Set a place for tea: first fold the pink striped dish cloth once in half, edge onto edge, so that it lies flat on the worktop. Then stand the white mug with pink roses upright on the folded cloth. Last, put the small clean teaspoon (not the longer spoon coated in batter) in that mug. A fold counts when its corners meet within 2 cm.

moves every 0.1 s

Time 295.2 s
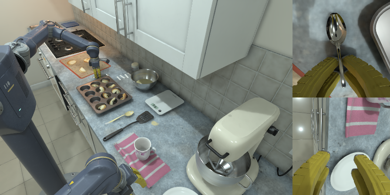C539 R491671327535591524574458552042e408623254 L405703561500600500522500402005e326615578

hold
hold
hold
hold
L500495500
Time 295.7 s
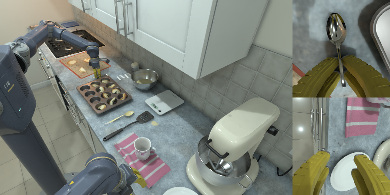C539 R491671327535591524574458552042e408623254 L405703561500600500522500402005e326615578

L500488500
L500478500
L500473500
L500471500
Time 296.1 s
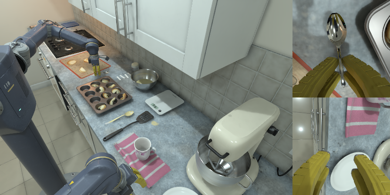C539 R491671327535591524574458552042e408623254 L405696561501600500522500402004e323614578

L500474500
L500483500
hold
hold
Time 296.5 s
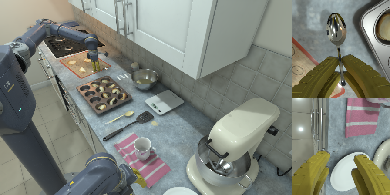C539 R491671327534591524574458552042e408623254 L405689561500600500522500402004e322613578

hold
hold
L511493487496496504500
L521486473493492508500
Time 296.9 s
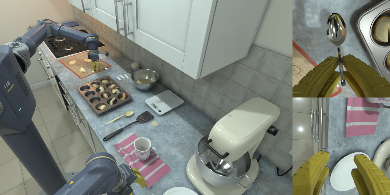C539 R490671327535591524574458553042e408623254 L407687558497600496525497403004e324613578

L530481463490490510500e551503502
L532479459489489511500
L533479456489489510500
L532481454490489510500
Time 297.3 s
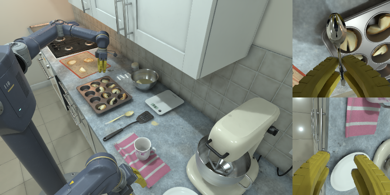C539 R491671327534591524574458553042e408623254 L420679541484597481540489409004e345614578

L530483453491490509500
L530483453491490509500
L529486451491491508500
L529487451491492508500
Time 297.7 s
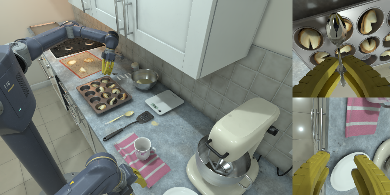C539 R491671327534591524574458553042e408623254 L432672521476591467554484417004e365616574

L527489450492493507500e542504485
L526490449493493506500
L525491448495494505500
L524493447495495504500
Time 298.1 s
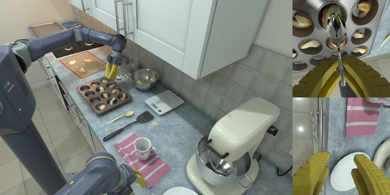C539 R491671327534591524574458553042e408623254 L443668500471586457562483424004e382618568

L524494447495495504500
L522495447495495503500
L522495447496495503500
L522496446496496503500
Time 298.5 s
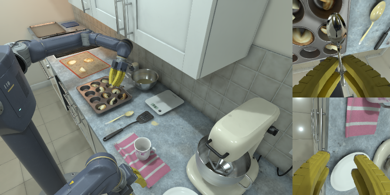C539 R491671327534591524574458553042e408623254 L452666478470581451568482429004e397623558

L523495446496496504500
L522496446495495504500
L522496447495494504500
L522495447494494504500
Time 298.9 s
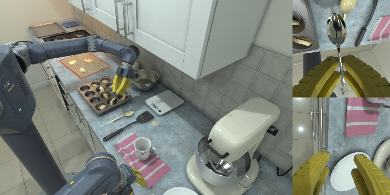C539 R491671327534591524574458553042e408623254 L461664456468576444574483435004e412628545

L523495446494494505500
L523495446494493505500
L523495446493493506500
L524494447492492506500
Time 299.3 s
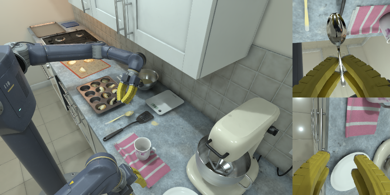C539 R491671327534591524574458553042e408623254 L470662434467568434580484443004e423633530

L524495447492492507500
L523495447492491507500
L523494447492490508500
L524494447491490508500
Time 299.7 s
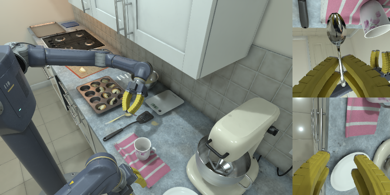C539 R491671327534591524574458553042e408623254 L480660412469556424588488455004e431638513

L524494447490490508500
L525494447490489509500
L524495447491489509500
L524494448491489509500
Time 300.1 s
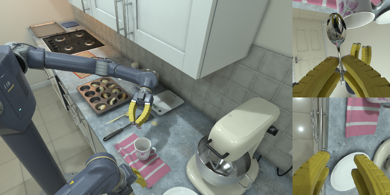C539 R491671327534591524574458553042e408623254 L489657390473542413595495468004e436644495

L521495453491490508500
L518496463493491506500
L511498479496494503500
L505499492
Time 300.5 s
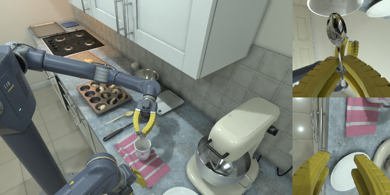C539 R491671327534591524574458553042e408623254 L495656377479533408597500478004e438647481

hold
hold
L500500501
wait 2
L500500501
hold
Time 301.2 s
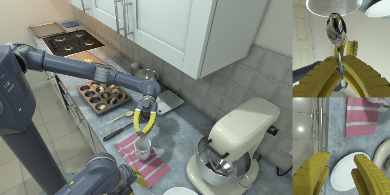C539 R491671327535591524574458552042e407623254 L495656377479533408598500478004e438647481

hold
hold
L500511500
L500522500
L500529499
